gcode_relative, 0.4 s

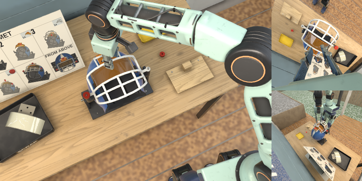R 515 329 1109, 1 1 -100, -82 57 0, 35. Base. Camera 115 367 1976, 30 -9 -95, -29 -96 0

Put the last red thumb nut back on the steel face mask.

G91 G1 X36.6 Y-83.1 Z-29.1 A0.2 B0.0 C10.7 S35.4
